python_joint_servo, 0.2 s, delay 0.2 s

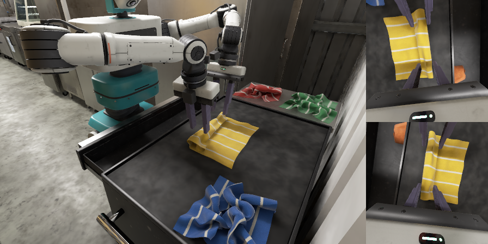R joints 105 29 -102 93 -72 74 -31, 481 -64 1018, 1 20 -98, 100 4 2, 40. L joints 108 32 -106 98 -72 71 -25, 472 80 1018, 4 -21 -98, -100 -5 -2, 40. Torso joints 402. Base. Camera 780 -538 1382, -52 67 -53, 79 61 0
right.servo_j([1.825, 0.502, -1.772, 1.626, -1.265, 1.297, -0.541])
right.gripper.move(0.040)
left.servo_j([1.888, 0.561, -1.845, 1.715, -1.253, 1.236, -0.436])
left.gripper.move(0.040)
torso.move(0.402)
base.move(0.000, 0.000, 0.000)

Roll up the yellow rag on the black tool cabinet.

right.servo_j([1.820, 0.508, -1.776, 1.640, -1.273, 1.288, -0.534])
left.servo_j([1.883, 0.561, -1.850, 1.727, -1.266, 1.223, -0.425])
